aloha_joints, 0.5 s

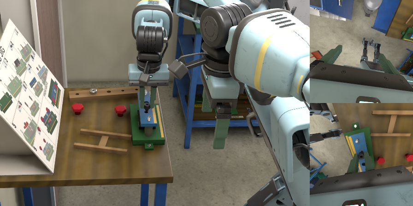R joints 121 49 -94 131 -87 88 -8, 374 -184 104, 0 0 -100, 100 0 0, 18. L joints 13 129 56 129 -38 90 -116, 285 230 335, 0 0 -100, 0 -100 0, 110. Torso joints 410. Base. Camera 486 960 876, -10 -83 -56, -100 9 5
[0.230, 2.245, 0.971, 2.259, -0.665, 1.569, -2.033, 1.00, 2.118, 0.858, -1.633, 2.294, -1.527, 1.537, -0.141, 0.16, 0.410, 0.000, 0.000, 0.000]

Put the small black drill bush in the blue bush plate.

[0.230, 2.245, 0.971, 2.260, -0.665, 1.569, -2.033, 1.00, 2.109, 0.856, -1.638, 2.287, -1.539, 1.533, -0.146, 0.00, 0.410, 0.000, 0.000, 0.000]
